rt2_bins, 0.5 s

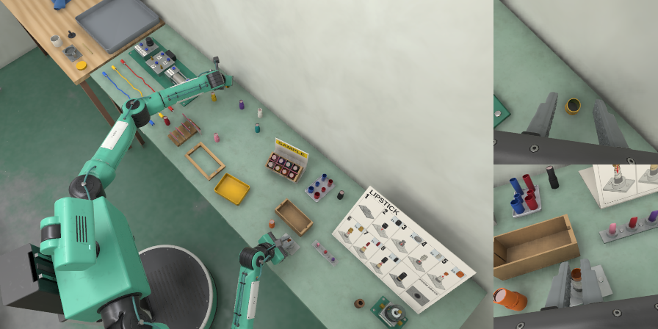R 670 -163 70, 80 12 -58, 14 -99 -1, 13. L 778 695 67, 40 52 -75, 81 -59 1, 46. Base. Camera 443 -468 1490, 14 43 -89, 90 -43 -7

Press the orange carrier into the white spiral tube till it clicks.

0 128 128 125 128 128 128 255 128 128 128 128 128 128 149 128 128 128
